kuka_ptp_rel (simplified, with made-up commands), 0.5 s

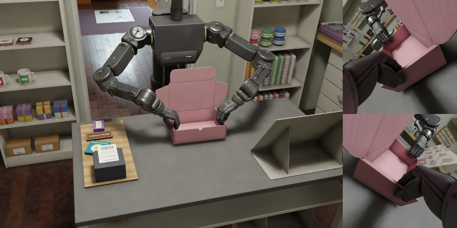R joints 55 42 -58 89 98 -67 -53, 523 -124 73, 1 11 -99, 7 99 11, 5, tips 13 30 104, 17 47 105, 3 48 105, -10 49 103, -24 51 92. L joints 66 45 -75 89 107 -58 -55, 524 116 74, 1 -10 -99, -6 99 -11, 5, tips 12 -30 104, 18 -47 105, 3 -48 106, -11 -50 102, -23 -52 92. Torso joints 752. Base. Camera 1852 -434 975, -83 19 -52, 22 98 1

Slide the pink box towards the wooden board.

R: GRIP(0.0)
L: GRIP(0.0)
SET_base({forward 3.1, left -17.0, turn_left 0.46})
